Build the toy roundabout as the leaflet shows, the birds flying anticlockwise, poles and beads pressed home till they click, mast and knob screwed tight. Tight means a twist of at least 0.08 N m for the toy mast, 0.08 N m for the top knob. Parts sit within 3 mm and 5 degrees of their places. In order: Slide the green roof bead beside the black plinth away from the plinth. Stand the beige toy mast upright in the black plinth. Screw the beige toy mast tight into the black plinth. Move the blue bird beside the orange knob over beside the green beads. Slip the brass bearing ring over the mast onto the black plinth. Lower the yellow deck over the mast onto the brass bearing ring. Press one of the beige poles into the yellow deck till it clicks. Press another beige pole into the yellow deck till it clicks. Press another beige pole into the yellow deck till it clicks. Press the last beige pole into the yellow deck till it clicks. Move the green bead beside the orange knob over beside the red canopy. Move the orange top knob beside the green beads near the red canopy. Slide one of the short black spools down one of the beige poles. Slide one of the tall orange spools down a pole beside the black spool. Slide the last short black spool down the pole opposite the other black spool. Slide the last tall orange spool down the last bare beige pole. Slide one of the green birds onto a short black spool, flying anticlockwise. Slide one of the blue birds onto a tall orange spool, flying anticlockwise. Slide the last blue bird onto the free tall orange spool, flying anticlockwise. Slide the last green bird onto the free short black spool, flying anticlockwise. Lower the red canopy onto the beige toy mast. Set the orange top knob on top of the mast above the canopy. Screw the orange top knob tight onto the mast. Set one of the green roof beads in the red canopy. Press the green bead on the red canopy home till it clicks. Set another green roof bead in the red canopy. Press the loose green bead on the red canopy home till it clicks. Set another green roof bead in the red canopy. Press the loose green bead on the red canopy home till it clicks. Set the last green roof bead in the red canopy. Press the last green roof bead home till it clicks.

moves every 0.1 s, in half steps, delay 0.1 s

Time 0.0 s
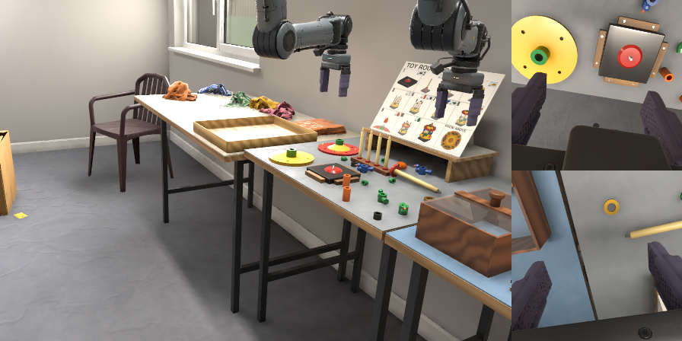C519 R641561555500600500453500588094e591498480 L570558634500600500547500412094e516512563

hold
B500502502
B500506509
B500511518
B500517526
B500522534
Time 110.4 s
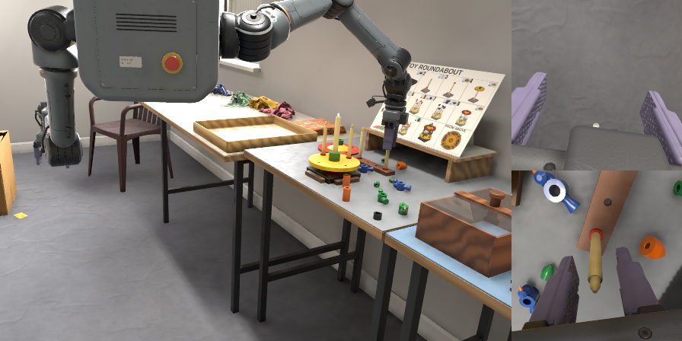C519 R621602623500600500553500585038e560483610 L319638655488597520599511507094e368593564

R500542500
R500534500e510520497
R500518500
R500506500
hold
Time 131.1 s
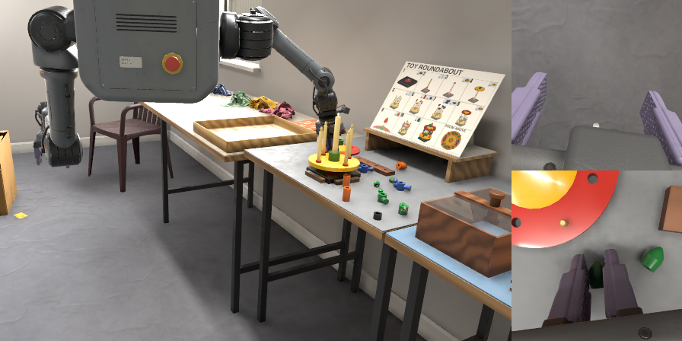C519 R581618665524594525572500430017e507505640 L319638655488597520599511507094e368594564

R500510500
R500518500
R500516500
R500510500500500500516
R500506500
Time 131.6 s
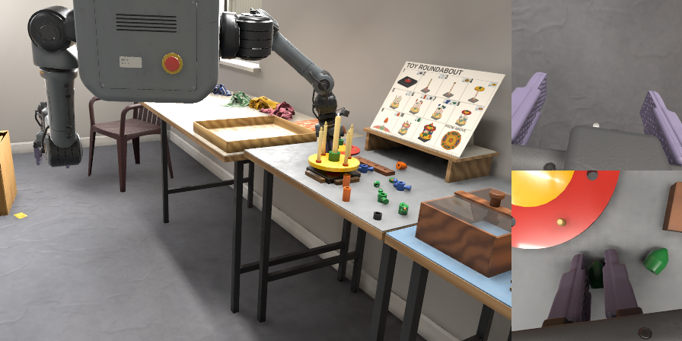C519 R581621665524594525572500430017e508507640 L319638655488597520599511507094e368594564

hold
hold
hold
hold
R499496498
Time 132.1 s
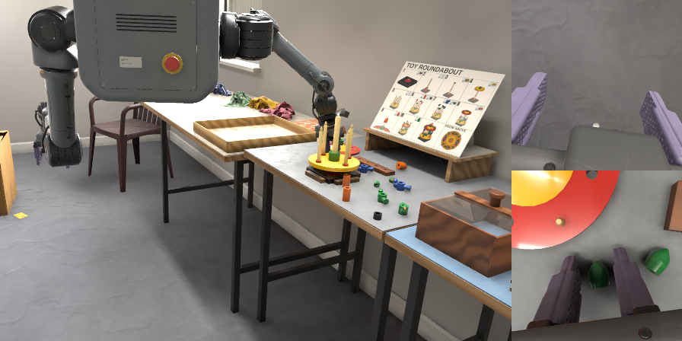C519 R581622665524594525572500431033e508508640 L319638655488597520599511507094e368594564

R497472490500502500500
R500448479500504500503
R531448465498512501500
R566466453499520503506
R590482447499526503500
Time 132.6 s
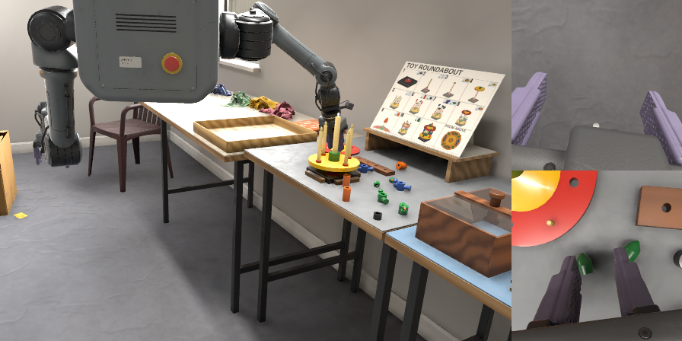C519 R588612657525594522565500424037e511501639 L319637655488597520599511507094e368594564

R595494449498526501505
R596500451500526500500
R596500451500528500503
R595498449499528498500e577506475
R594498452499526498500
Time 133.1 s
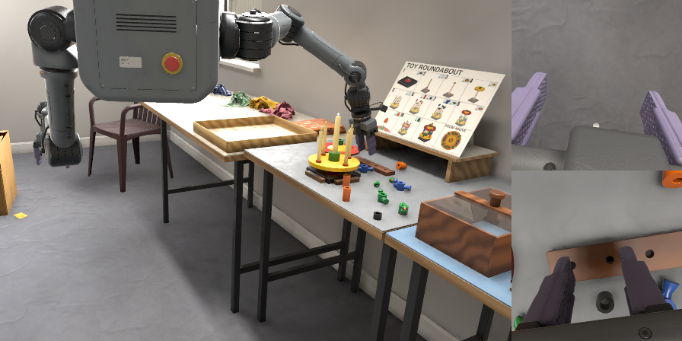C519 R614611644530594514544500410045e532503634 L319637655488597520599511507094e368593564

R589498455502524499500
R579500458502522499504
R560500468501518497500
R542500480499512498500
R520500491
